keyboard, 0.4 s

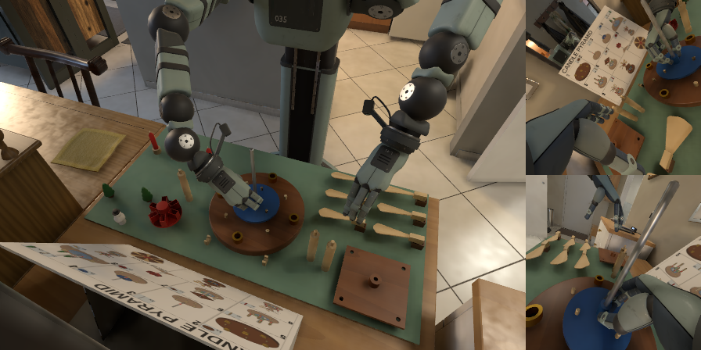R -34 574 432, 42 88 22, 58 -8 -81, 10, tips 13 26 104, 20 50 105, 5 46 105, -8 36 48. L 180 484 367, 1 100 0, 66 0 75, 81, tips 13 10 103, 18 -89 104, 3 -89 105, -11 -90 102. Base. Camera 646, -2 75 66, 100 2 0

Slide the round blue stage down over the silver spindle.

R> z10 thumb 0 -16 3 index 1 10 1 middle 1 12 2
